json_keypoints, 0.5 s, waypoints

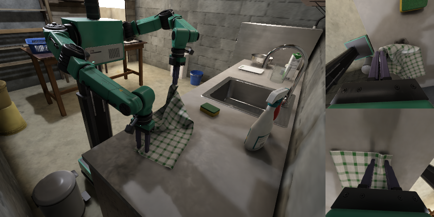R 580 -173 925, 0 0 -100, -99 -17 0, 28. L 471 173 1073, 0 -1 -100, 97 -23 0, 2. Camera 923 -504 1411, -52 67 -53, 77 64 5
{"right": {"points": [580.5, -173.0, 1044.7, 603.7, -169.3, 924.6, 556.4, -177.5, 924.8]}, "left": {"points": [471.2, 173.9, 1193.2, 482.0, 170.3, 1073.2, 460.3, 175.5, 1073.2]}}

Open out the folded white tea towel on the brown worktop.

{"right": {"points": [584.6, -171.8, 1043.6, 604.2, -168.9, 923.7, 565.6, -175.6, 923.6]}, "left": {"points": [471.4, 174.0, 1193.3, 483.6, 170.0, 1073.3, 459.0, 176.0, 1073.3]}}
